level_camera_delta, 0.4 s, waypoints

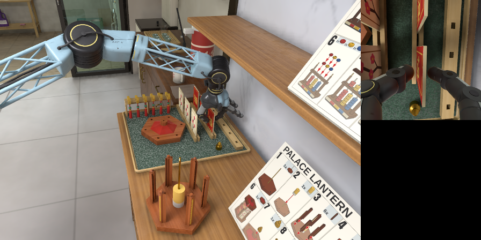R 163 654 976, 4 95 30, 96 -12 26, 21, tips 0 -23 176, 30 125 157, 0 21 178, -30 124 157. Base. Camera 1533, 2 57 82, 100 -3 0

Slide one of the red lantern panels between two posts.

R500505500500500500486t500508500i500501500m500493500r500500500 B500500500
